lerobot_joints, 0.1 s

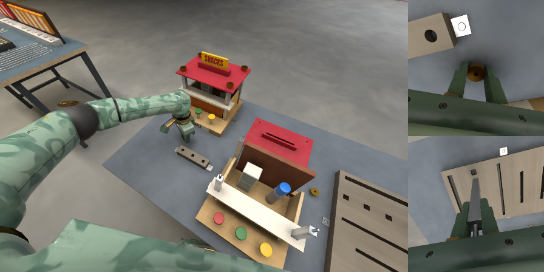R joints 115 101 -104 101 125 -114 -32, 330 -584 227, 0 0 -100, -94 35 -1, 15. L joints 72 27 -87 72 96 -89 26, 539 177 15, 0 0 -100, 73 68 0, 27. Torso joints 317. Base. Camera 147 14 584, 59 12 -80, 19 -98 0
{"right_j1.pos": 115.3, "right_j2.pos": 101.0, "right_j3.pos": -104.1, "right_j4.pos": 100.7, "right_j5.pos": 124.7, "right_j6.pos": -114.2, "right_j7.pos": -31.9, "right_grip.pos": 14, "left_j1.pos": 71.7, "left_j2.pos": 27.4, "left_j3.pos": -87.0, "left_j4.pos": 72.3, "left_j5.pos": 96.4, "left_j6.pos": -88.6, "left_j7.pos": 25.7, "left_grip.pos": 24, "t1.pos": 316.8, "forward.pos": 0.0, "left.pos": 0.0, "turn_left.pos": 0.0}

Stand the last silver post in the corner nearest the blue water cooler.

{"right_j1.pos": 113.1, "right_j2.pos": 99.5, "right_j3.pos": -99.3, "right_j4.pos": 109.1, "right_j5.pos": 129.4, "right_j6.pos": -118.4, "right_j7.pos": -19.9, "right_grip.pos": 0, "left_j1.pos": 71.7, "left_j2.pos": 27.4, "left_j3.pos": -87.0, "left_j4.pos": 72.3, "left_j5.pos": 96.4, "left_j6.pos": -88.6, "left_j7.pos": 25.7, "left_grip.pos": 0, "t1.pos": 316.8, "forward.pos": 0.1, "left.pos": 0.0, "turn_left.pos": 0.0}
